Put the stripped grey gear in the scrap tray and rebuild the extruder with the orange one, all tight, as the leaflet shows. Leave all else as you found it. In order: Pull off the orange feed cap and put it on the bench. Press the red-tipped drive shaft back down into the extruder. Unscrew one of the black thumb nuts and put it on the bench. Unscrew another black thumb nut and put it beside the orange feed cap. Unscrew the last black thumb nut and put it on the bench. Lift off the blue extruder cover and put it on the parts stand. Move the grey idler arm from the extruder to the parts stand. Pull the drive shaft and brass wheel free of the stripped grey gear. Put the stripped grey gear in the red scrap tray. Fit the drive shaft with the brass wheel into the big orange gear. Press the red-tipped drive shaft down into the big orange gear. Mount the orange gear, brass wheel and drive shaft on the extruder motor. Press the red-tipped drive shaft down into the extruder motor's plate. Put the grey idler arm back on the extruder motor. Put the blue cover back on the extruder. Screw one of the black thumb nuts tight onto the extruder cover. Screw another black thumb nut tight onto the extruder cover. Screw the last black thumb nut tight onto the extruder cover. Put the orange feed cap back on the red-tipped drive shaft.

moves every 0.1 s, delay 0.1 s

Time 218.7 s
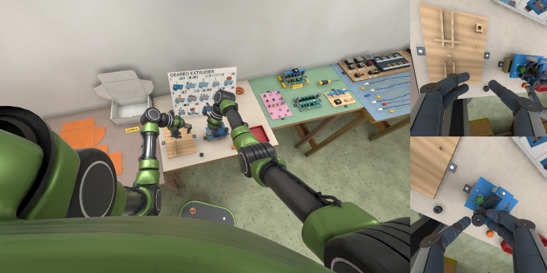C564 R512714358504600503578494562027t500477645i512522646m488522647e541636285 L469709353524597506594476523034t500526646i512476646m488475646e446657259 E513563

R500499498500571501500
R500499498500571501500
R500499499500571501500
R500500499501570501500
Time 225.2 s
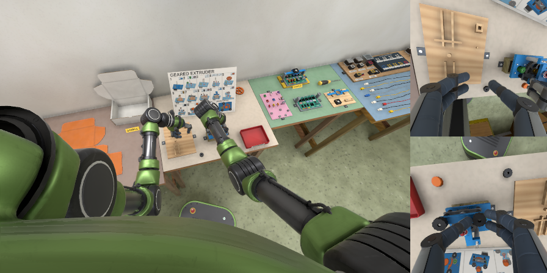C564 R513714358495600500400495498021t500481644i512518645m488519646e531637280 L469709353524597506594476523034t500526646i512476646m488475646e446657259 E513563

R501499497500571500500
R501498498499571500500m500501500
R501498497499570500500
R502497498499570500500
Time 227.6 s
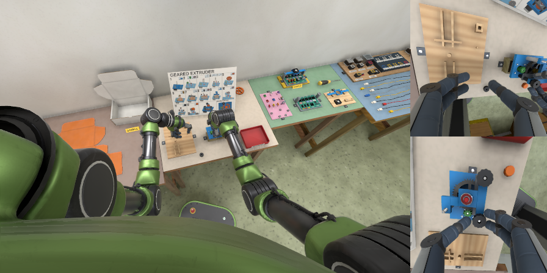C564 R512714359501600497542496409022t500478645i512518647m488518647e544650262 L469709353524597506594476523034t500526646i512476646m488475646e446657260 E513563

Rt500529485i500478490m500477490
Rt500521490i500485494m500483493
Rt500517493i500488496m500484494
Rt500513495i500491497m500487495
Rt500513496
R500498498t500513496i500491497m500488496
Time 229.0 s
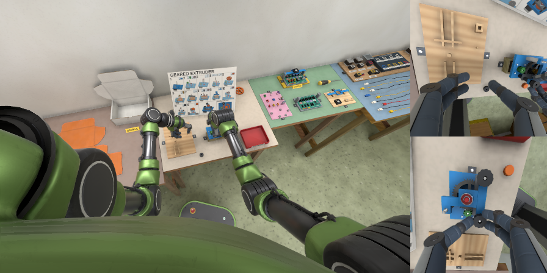C564 R512714358502600496543496410015t500484644i512514646m488516646e543650262 L469709353524597506594476523034t500526646i512476646m488475646e446657259 E513563

R500498498500454500500t500511496i500492497m500489496
R500499498500439500500t500509497i500494498m500491497
R500499498500432501500
R500498498500430501500
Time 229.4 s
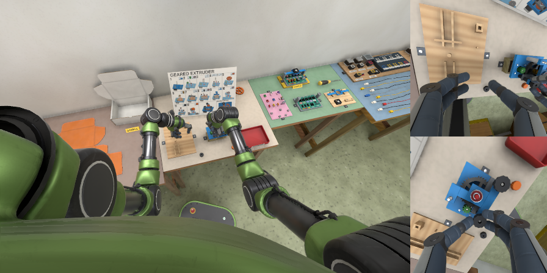C564 R512714358505600497585495448015t500483644i512515646m488517646e545648266 L469709353524597506594476523034t500526646i512476646m488475646e446657259 E513563

R500498498500429501500t500510496m500490496
R501499498500429501500
R501499498500429501500
R501499497500430500500
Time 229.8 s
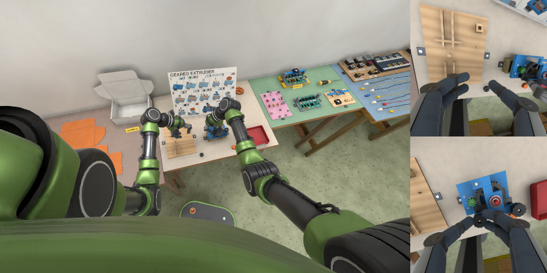C564 R512714358505600502596495526015t500483644i512515646m488516646e544641278 L469709353524597506594476523034t500526646i512476646m488475646e446657259 E513563

R502499497499430500500t500511496i500493497
R502498497499430500500
R503498497499429500500t500512495i500492497m500490496
R503498497499429499500
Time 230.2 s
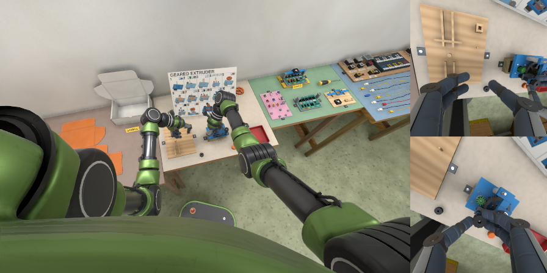C564 R512714358502600505549495587015t500483644i512514645m488516646e539631290 L469709353524597506594476523034t500526646i512476646m488475646e446657259 E513563

R503498498500429499500t500513495m500489496
R503498498500430499500i500491497
R503498499500430499500t500515494i500491496m500488495
R503499499500429499500
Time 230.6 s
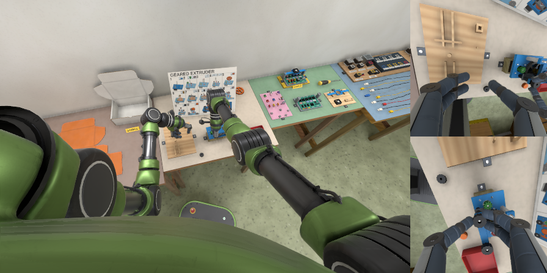C564 R512714357498600505481495598015t500483644i512514646m488516646e534624295 L469709353524597506594476523034t500526646i512476646m488475646e446657259 E513563

R503499500500429499500
R503499499500429499500i500490496
R502499499500430499500t500515494i500489496m500487495
R502499499501430499500t500516494
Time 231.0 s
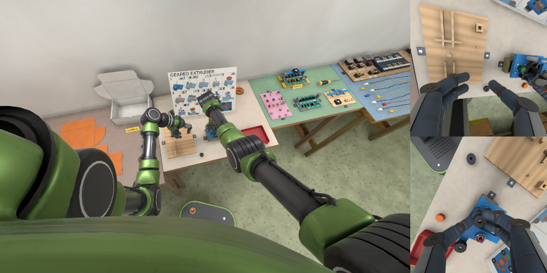C564 R513714358495600502411495545015t500484644i512514645m488516646e530630288 L469709353524597506594476523034t500526646i512476646m488475646e446657259 E513563

R501499499501430499500m500486495
R501499499501429499500
R501499499500429499500
R500499500500429499500
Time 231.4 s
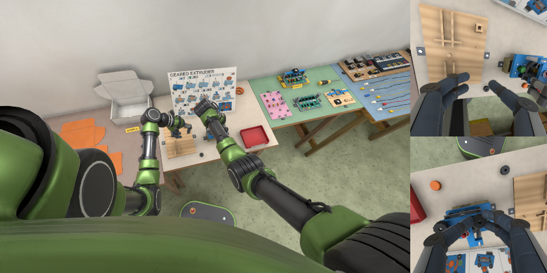C564 R513714358495600499403495477014t500484644i512514645m488516646e532639278 L469709353524597506594476523034t500526646i512476646m488475646e446657259 E513563

R500499500501430499500t500514494i500490496m500487495
R500499499501430500500
R500499499501430500500
R500499499501431500500t500513495i500491497
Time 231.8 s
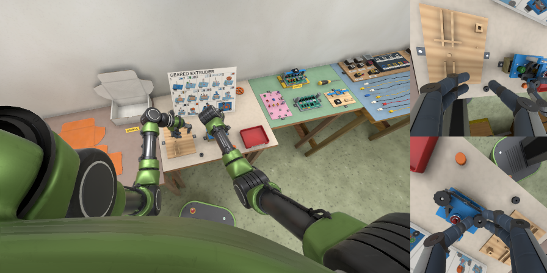C564 R512714358498600495458495410015t500483644i512514645m488516646e538648265 L469709353524597506594476523034t500526646i512476646m488475646e446657259 E513563

R499499499501435500500t500510496i500493498m500491497
R499499499501453501500t500504499i500498499m500497499
R500499499501473501500t500499500i500501500m500501500
R500499499t500498500i500502500m500502500
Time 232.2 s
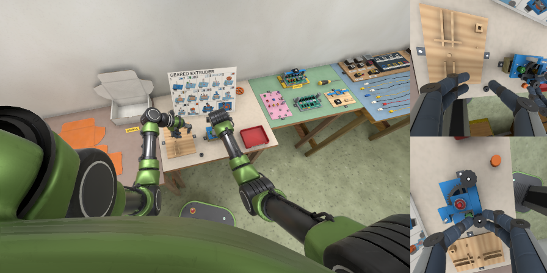C564 R512714358501600496516495401017t500482645i512515646m488517646e542650262 L469709353524597506594476523034t500526646i512476646m488475646e446657259 E513563

Rt500497500i500503500m500503500
hold
Rm500502500
Rt500501500
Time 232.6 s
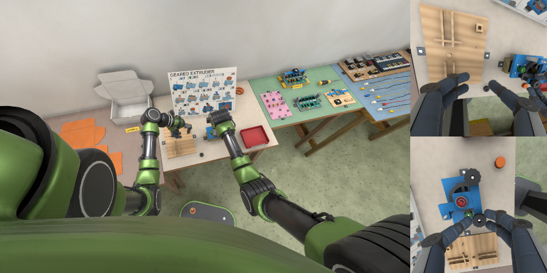C564 R512714358501600496518496402022t500480645i512518646m488520646e542650262 L469709353524597506594476523034t500526646i512476646m488475646e446657260 E513563

Rt500499500i500502500m500502500
Ri500503500
Rt500498501i500503501
R501500499t500498501
hold
Ri500501500m500501500
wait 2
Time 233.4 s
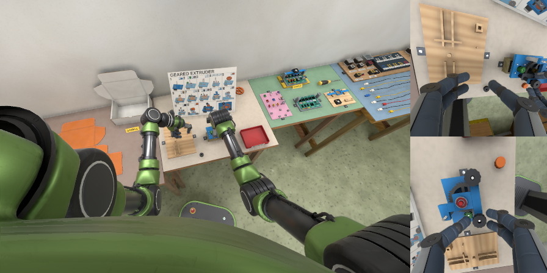C564 R512714358501600496518496402027t500477645i512522646m488522646e542650262 L469709353524597506594476523034t500526646i512476646m488475646e446657260 E513563

R501499499500521500500
R502499499500542500500
R502498499500560500500
R502498499501567500500
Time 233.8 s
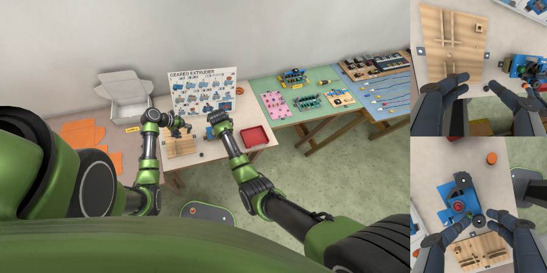C564 R512714358499600495492495400028t500477645i512522646m488522646e541649262 L469709353524597506594476523034t500526646i512476646m488475646e446657260 E513563

R501498499501570499500
R501499500501571499500
R501499499501571499500
R501499499501571500500
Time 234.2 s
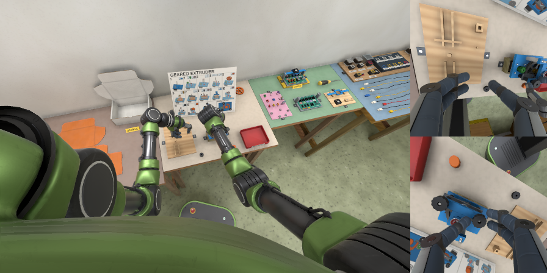C564 R513714358496600497424495436028t500477645i512522646m488522646e536646269 L469709353524597506594476523034t500526646i512476646m488475646e446657260 E513563

R502499498500570500500
R501499498500570500500t500499500
R502499498499570500500
R501498497499570500500
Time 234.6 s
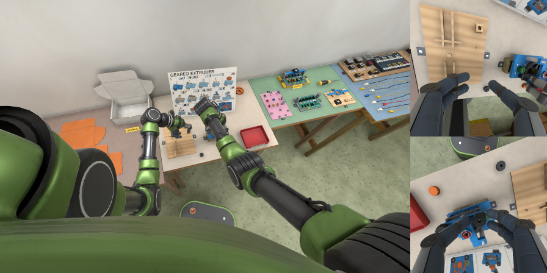C564 R513714358495600501401495510028t500477645i512522646m488522646e531637280 L469709353524597506594476523034t500526646i512476646m488475646e446657259 E513563

R501498497499570500500
R501498497499570500500
R501498498499571500500
R501498498499571500500
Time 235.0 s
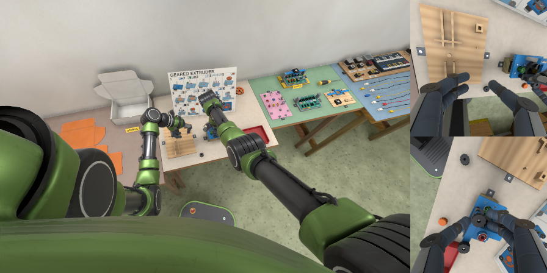C564 R512714358497600504438495578028t500477645i512522646m488522646e530626292 L469709353524597506594476523034t500526646i512476646m488475646e446657259 E513563

R501498498500571500500
R501498498500570500500
R501499497500570501500
R500498498500570501500
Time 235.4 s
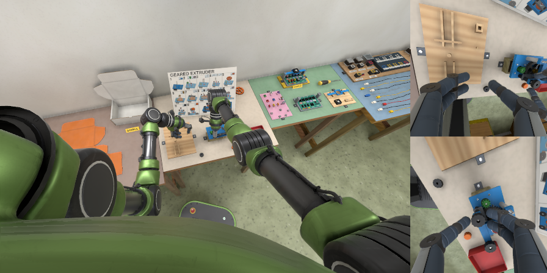C564 R512714358502600505523494597028t500477645i512522646m488522646e536627293 L469709353524597506594476523034t500526646i512476646m488475646e446657259 E513563

R500499498499570501500
R500499498499570501500
R500499498500571501500
R500499498500571501500
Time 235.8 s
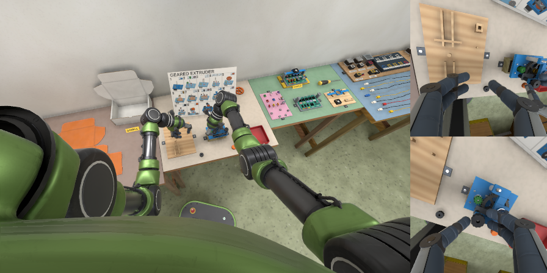C564 R512714358505600502586495551028t500477645i512522646m488522646e542637283 L469709353524597506594476523034t500526646i512476646m488475646e446657259 E513563

R500499498501571501500
R500499499501570501500
R500499499501570501500
R500499499501570501500
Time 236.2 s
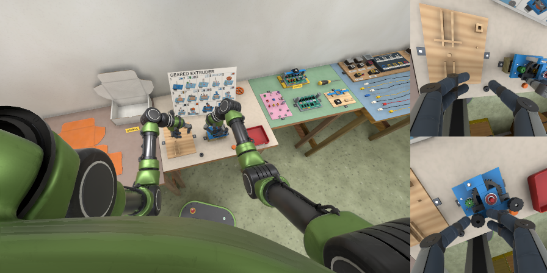C564 R512714358506600499598494483028t500477645i512522646m488522646e544644273 L469709353524597506594476523034t500526646i512476646m488475646e446657259 E513563

R500500499501569501500
R500500500501567501500t500502500i500498500m500498500
R499500500501551501500t500505500i500495500m500496500
R499499500501531501500m500496500
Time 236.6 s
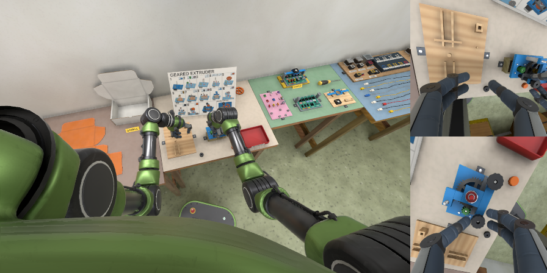C564 R512714358503600496552495415025t500478645i512521646m488521646e544649263 L469709353524597506594476523034t500526646i512476646m488475646e446657260 E513563

Rt500504500i500496500m500496500
Rt500505498i500496499m500496499
Rt500514494i500490496m500490496
R501499499t500516493i500489496m500488496
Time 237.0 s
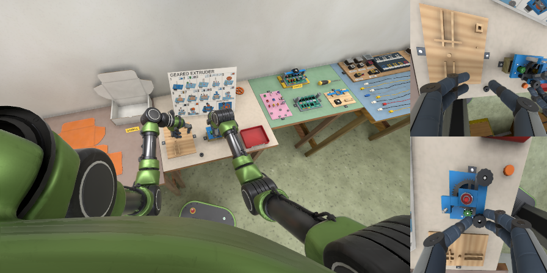C564 R512714358502600496542496409017t500483645i512516646m488517646e544650262 L469709353524597506594476523034t500526646i512476646m488475646e446657259 E513563

Rt500516493i500489496m500488496
Rt500517492i500488495m500487495
hold
R501499498501499500500t500518493m500486495
R501498498500483500500i500487495m500485494
R500498498500462500500t500518492
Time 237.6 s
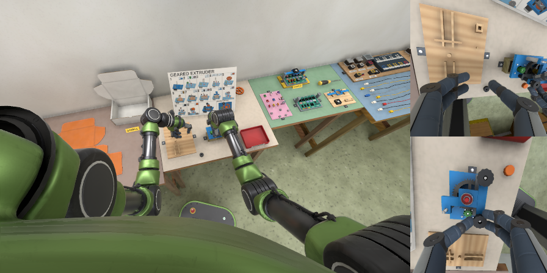C564 R512714358502600496543496410014t500484644i512515645m488516646e544650262 L469709353524597506594476523034t500526646i512476646m488475646e446657259 E513563

R500498498500444500500t500517492
R500499498500434501500t500517493i500488496m500486495
R500499498500431501500t500516493
R501498498500429501500m500487495
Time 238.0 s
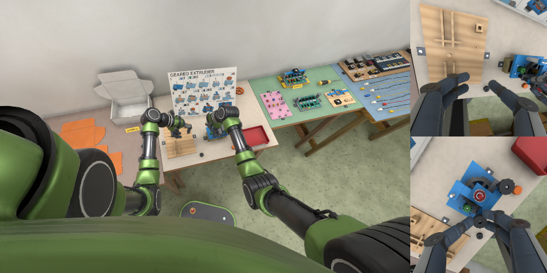C564 R512714358505600497586494450014t500484644i512515645m488516646e545648266 L469709353524597506594476523034t500526646i512476646m488475646e446657259 E513563

R501498498500429501500t500515494i500489496
R502499498500429501500
R502499498499429501500t500515494i500490496m500488496
R502499497499429501500
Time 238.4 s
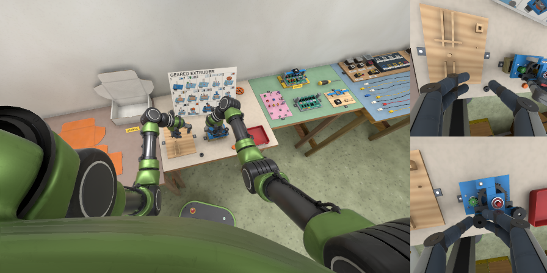C564 R512714358505600502596495527015t500484644i512514646m488516645e544642277 L469709353524597506594476523034t500526646i512476646m488475646e446657259 E513563

R503499497499429500500t500515494m500489496
R503499497499429500500
R503499498499429499500t500514494i500491496
R503499498499429499500 L501499499
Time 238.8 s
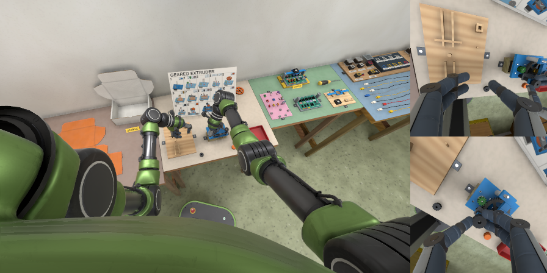C564 R512714358502600505547495588015t500483644i512514645m488516645e540632289 L469709353524597506594476523034t500526646i512476646m488475646e446657260 E513563

R504498498499429499500
R504498498499429499500t500517493i500490496m500488495
R504498498499429499500t500518493i500489496
R504499499500429499500m500487495
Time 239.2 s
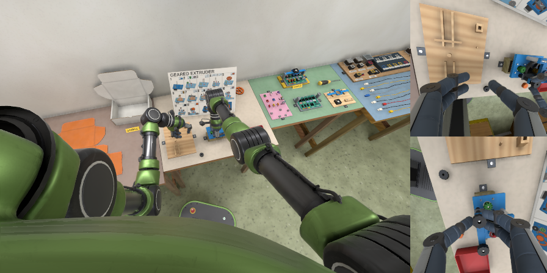C564 R512714358498600505470495595015t500483644i512514645m488515645e533623296 L469709353524597506594476523034t500526646i512476646m488475646e446657259 E513563

R504499499500429499500
R503499499501429499500
R503499500501429498500
R502499500501429498500t500516494m500487495
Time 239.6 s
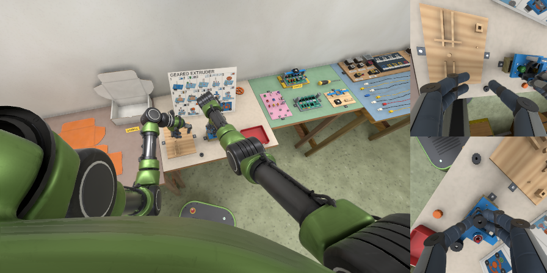C564 R513714358494600501406494535014t500484644i512515645m488516646e530632286 L469709353524597506594476523034t500526646i512476646m488475646e446657260 E513563

R502499500501429498500
R501499500501429499500t500514494i500489496m500488495
R501499499501429499500i500490496
R501500499501430500500t500514495m500489496
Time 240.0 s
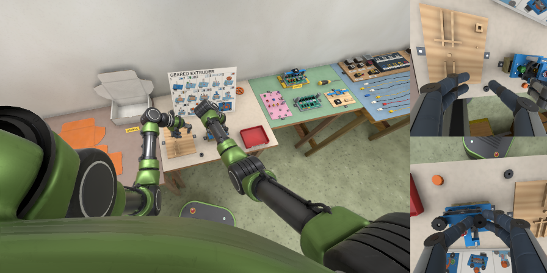C564 R513714358495600498406495466015t500484644i512515645m488516646e532640277 L469709353524597506594476523034t500526646i512476646m488475646e446657259 E513563

R500499499501430500500
R500499500501430500500t500513495
R500499499501430500500
R500499499502432500500t500513495i500491497
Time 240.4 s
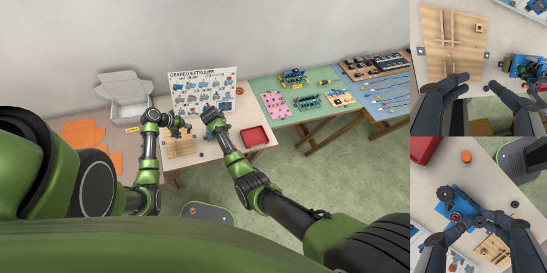C564 R512714358498600495469494405015t500483644i512515645m488516646e539648264 L469709353524597506594476523034t500526646i512476646m488475646e446657259 E513563

R500499499502445500500t500506498i500496499m500495499
R500499500502465500500t500499500i500501500m500501500
R501499499t500498500i500501500m500502500
Rt500497500i500503500m500503500
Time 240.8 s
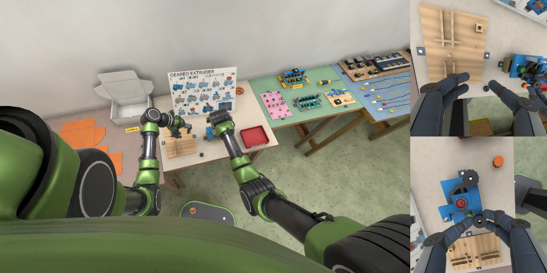C564 R512714359501600496517496402018t500482645i512516646m488518646e542650262 L469709353524597506594476523034t500526646i512476646m488475646e446657260 E513563

hold
Rm500502500
Rt500499500i500502500
Rt500498500i500503500m500501500
R500499499500504500500t500498501m500502501
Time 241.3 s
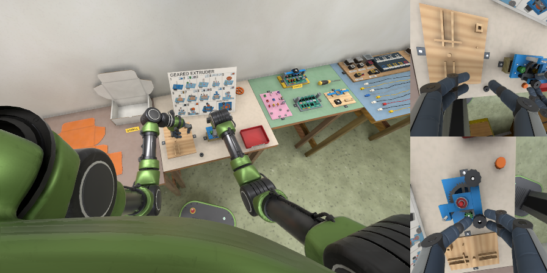C564 R512714358501600496518496402023t500479645i512519646m488520646e543650261 L469709353524597506594476523034t500526646i512476646m488475646e446657259 E513563

R501499499500523500500t500498501i500503501
R501499499500543500500
R501499499500560500500
R501499499500567500500
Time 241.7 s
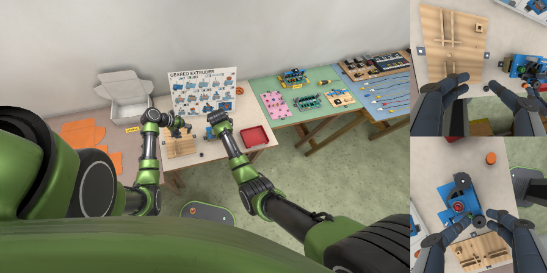C564 R513714358499600495481495402027t500477646i512522647m488522647e540649263 L469709353524597506594476523034t500526646i512476646m488475646e446657260 E513563

R501499499501570500500
R502499499501571500500
R502499499501571499500t500499500
R502499499500571499500
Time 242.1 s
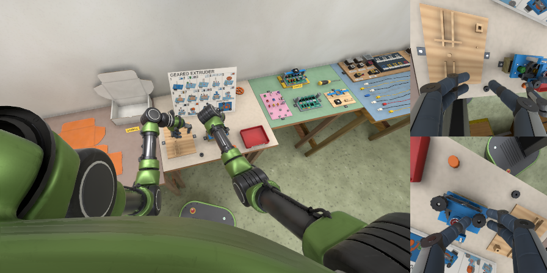C564 R513714358495600498416495445027t500478645i512522647m488522647e535644271 L469709353524597506594476523034t500526646i512476646m488475646e446657260 E513563

R502499498500570499500
R501499498500570500500t500499500
R501499498500570500500
R501499497499571500500
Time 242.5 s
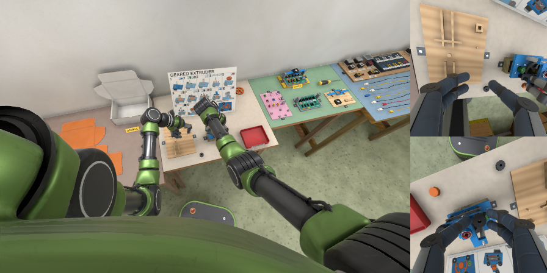C564 R513714358495600501401495512027t500477645i512522647m488522647e531637280 L469709353524597506594476523034t500526646i512476646m488475646e446657259 E513563

R501499497499571500500
R501498497499570500500
R501497498500570500500
R501497498500570500500
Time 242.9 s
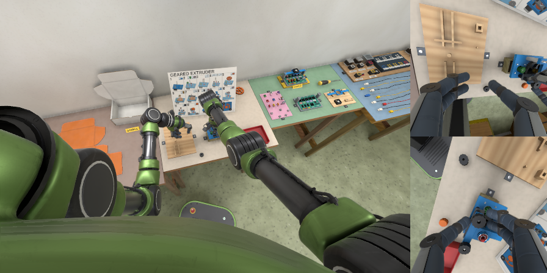C564 R512714358498600505448495585028t500477645i512522647m488522647e531624294 L469709353524597506594476523034t500526646i512476646m488475646e446657259 E513563

R501498498500571500500
R501498498499571501500
R500499497499570501500
R500499498500570501500
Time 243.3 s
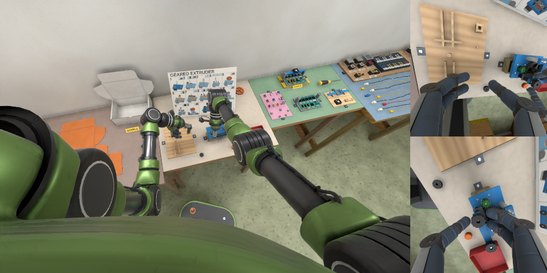C564 R512714358501600505516495599028t500477645i512522647m488522647e535625295 L469709353524597506594476523034t500526646i512476646m488475646e446657259 E513563

R500499498500570501500
R500499498500571501500
R500499498500571501500
R500499498500570501500
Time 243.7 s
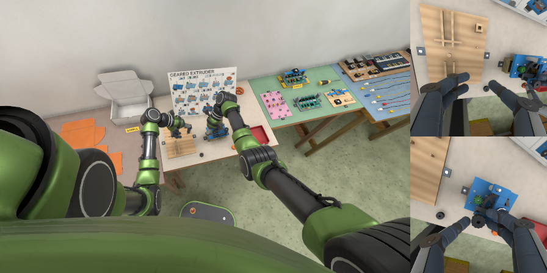C564 R512714358505600503587494548028t500477645i512522647m488522647e542638282 L469709353524597506594476523034t500526646i512476646m488475646e446657259 E513563

R500499499500570501500
R500499499501570501500
R501499499501570501500
R500499499501570501500
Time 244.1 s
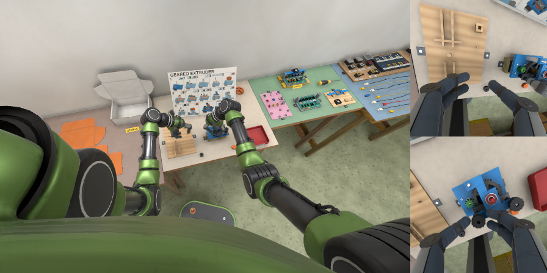C564 R512714358505600499598494481028t500477645i512522647m488522647e544644273 L469709353524597506594476523034t500526646i512476646m488475646e446657259 E513563

R501499499501569501500
R500499500501566501500t500503500i500496500m500496500
R500499500501549501500t500505500i500495500m500495500
R499499500501529501500i500495500m500495500
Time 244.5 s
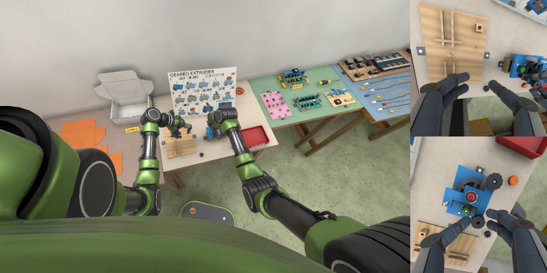C564 R512714358503600496551495414023t500479645i512519647m488519647e544649263 L469709353524597506594476523034t500526646i512476646m488475646e446657260 E513563

Rt500502499i500498499m500497499
R500499499501504500500t500509496i500492497m500492497
Rt500514494i500488495m500488495
Rt500512496i500491497m500489496
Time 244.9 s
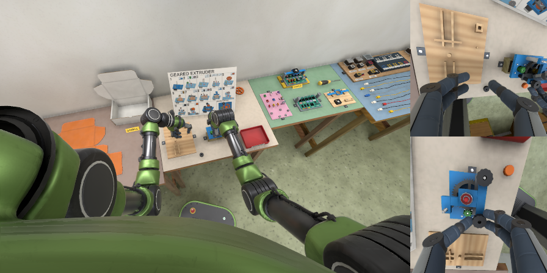C564 R512714358502600496542496409017t500482644i512515646m488517646e544650262 L469709353524597506594476523034t500526646i512476646m488475646e446657259 E513563

R500498499500500500500t500513495i500491497m500488496
hold
R500498499500490500500t500512496
R500499498500471500500i500492497m500489496
R500499498500451500500
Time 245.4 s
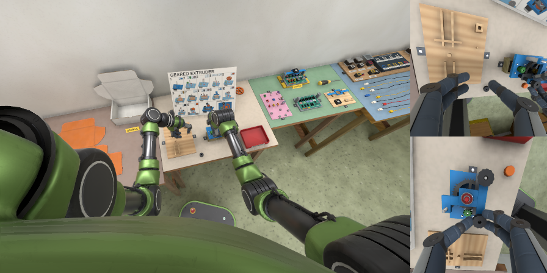C564 R512714358502600496551496414015t500483644i512514645m488516646e544650262 L469709353524597506594476523034t500526646i512476646m488475646e446657259 E513563

R500499498500437500500t500510496m500490496
R500499498500432500500t500511496
R500498498500430501500t500512495m500489496
R501499497500429501500t500514495i500490497m500488496
